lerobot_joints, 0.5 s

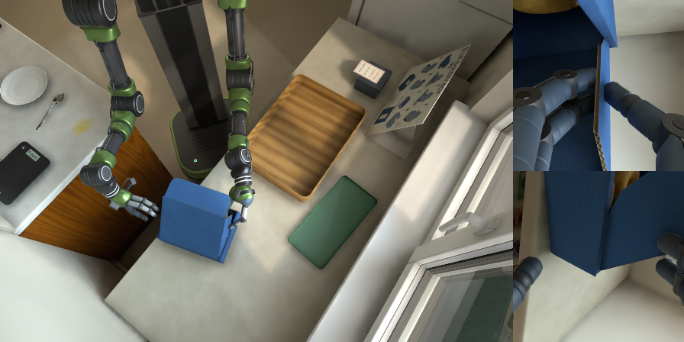R joints 21 12 100 13 -93 -74, 625 -282 914, 60 61 -52, 15 55 82, 95, tips 0 -56 145, 12 55 147, -12 56 147. L joints -16 16 80 -38 -20 -75, 750 -11 935, 67 -64 -37, 73 65 19, 0, tips 0 11 145, 12 -7 146, -12 -3 146. Torso joints 613. Base. Camera 1046 45 2120, -36 8 -93, 28 96 -3
{"right_j1.pos": 20.5, "right_j2.pos": 12.2, "right_j3.pos": 99.6, "right_j4.pos": 13.4, "right_j5.pos": -93.4, "right_j6.pos": -73.9, "right_grip.pos": 75, "right_thumb_x.pos": 0.0, "right_thumb_y.pos": -56.4, "right_thumb_z.pos": 145.5, "right_index_x.pos": 11.5, "right_index_y.pos": 55.2, "right_index_z.pos": 147.0, "right_middle_x.pos": -11.5, "right_middle_y.pos": 55.8, "right_middle_z.pos": 146.9, "left_j1.pos": -16.0, "left_j2.pos": 16.3, "left_j3.pos": 80.0, "left_j4.pos": -37.6, "left_j5.pos": -19.6, "left_j6.pos": -75.2, "left_grip.pos": 0, "left_thumb_x.pos": 0.0, "left_thumb_y.pos": 11.4, "left_thumb_z.pos": 144.9, "left_index_x.pos": 11.5, "left_index_y.pos": -6.8, "left_index_z.pos": 145.8, "left_middle_x.pos": -11.5, "left_middle_y.pos": -2.6, "left_middle_z.pos": 145.6, "t1.pos": 613.2, "forward.pos": 0.0, "left.pos": 0.0, "turn_left.pos": 0.0}

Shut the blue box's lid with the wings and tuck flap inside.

{"right_j1.pos": 18.8, "right_j2.pos": 21.8, "right_j3.pos": 82.0, "right_j4.pos": 20.3, "right_j5.pos": -80.1, "right_j6.pos": -75.1, "right_grip.pos": 76, "right_thumb_x.pos": 0.0, "right_thumb_y.pos": -56.7, "right_thumb_z.pos": 145.4, "right_index_x.pos": 11.5, "right_index_y.pos": 55.6, "right_index_z.pos": 147.0, "right_middle_x.pos": -11.5, "right_middle_y.pos": 56.2, "right_middle_z.pos": 146.8, "left_j1.pos": -15.9, "left_j2.pos": 16.2, "left_j3.pos": 79.9, "left_j4.pos": -37.3, "left_j5.pos": -19.6, "left_j6.pos": -75.7, "left_grip.pos": 0, "left_thumb_x.pos": 0.0, "left_thumb_y.pos": 4.5, "left_thumb_z.pos": 142.3, "left_index_x.pos": 11.5, "left_index_y.pos": 4.0, "left_index_z.pos": 140.1, "left_middle_x.pos": -11.5, "left_middle_y.pos": -0.6, "left_middle_z.pos": 144.7, "t1.pos": 613.1, "forward.pos": 0.0, "left.pos": 0.0, "turn_left.pos": 0.0}
